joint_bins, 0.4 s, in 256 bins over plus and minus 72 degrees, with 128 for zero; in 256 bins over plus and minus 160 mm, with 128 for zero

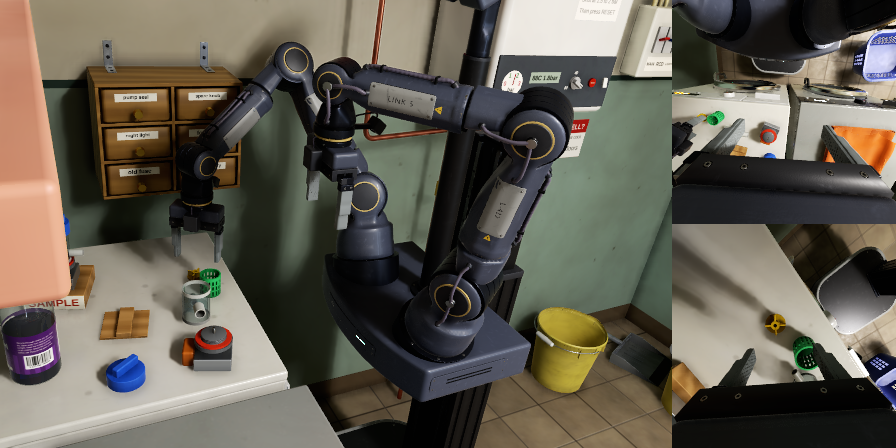R joints 24 27 27 106 -39 57 -33, 440 -259 82, 0 0 -100, -84 55 0, 82. L joints -57 6 -11 97 -13 92 47, 290 60 328, 0 0 -100, 0 100 0, 110. Torso joints 515. Base. Camera 723 897 765, -43 -79 -44, -90 43 10

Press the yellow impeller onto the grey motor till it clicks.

133 131 124 129 125 121 126 190 128 128 128 128 128 128 128 255 128 128 128 128
